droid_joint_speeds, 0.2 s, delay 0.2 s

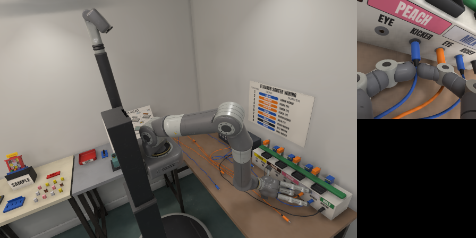R joints 59 66 15 114 -4 -65 61, 581 -384 37, 81 -35 -47, -10 -88 47, 0, tips 0 -13 158, 30 106 171, 0 10 160, -30 106 171. Torso joints 844. Base. Camera -148 -779 882, 36 82 -45, 88 -46 -14

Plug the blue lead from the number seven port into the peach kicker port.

[-0.01, 0.00, 0.00, -0.02, 0.00, 0.02, 0.00, 1.00, 0.000, 0.000, 0.000, 0.000, 0.008, -0.007, 0.000, 0.000, 0.000, 0.000, -0.024, 0.012, 0.000, 0.000, 0.000, 0.00]
